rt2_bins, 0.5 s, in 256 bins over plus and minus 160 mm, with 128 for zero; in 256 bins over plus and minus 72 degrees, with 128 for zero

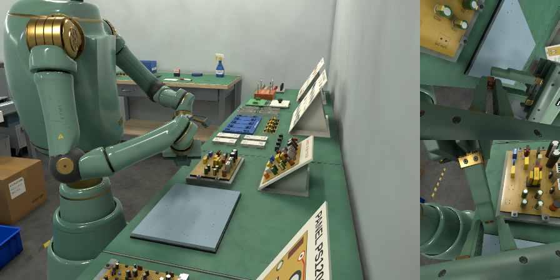R 360 -136 889, 0 70 -71, 100 0 -1, 23. L 360 -113 899, -1 -70 -71, 0 -71 70, 11. Base. Camera 386 -1144 1306, 6 94 -32, 100 -6 0

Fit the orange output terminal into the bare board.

0 131 61 135 97 128 128 201 136 138 126 148 105 93 238 128 128 128
